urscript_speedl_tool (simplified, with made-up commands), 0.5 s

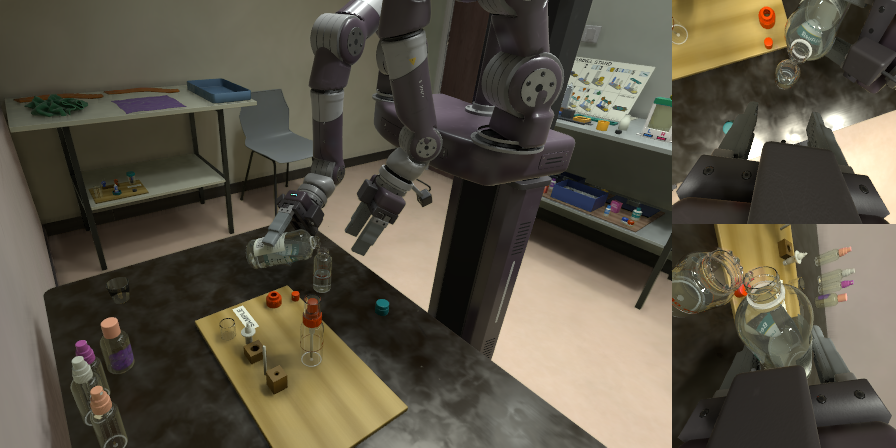R -97 457 713, -42 49 -76, -41 -85 -33, 62. L 59 419 707, -46 89 -7, -16 0 99, 62. Base. Camera 537, 2 48 88, 100 -4 0

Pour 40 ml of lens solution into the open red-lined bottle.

right: speedl(in_tool([0.000, 0.007, -0.004, -0.05, -0.05, -0.11]), a=5)
right: rq_move(105)
left: speedl(in_tool([0.000, 0.000, 0.000, 0.00, 0.00, 0.00]), a=5)
left: rq_move(88)
set_base([0.000, 0.000, 0.000])
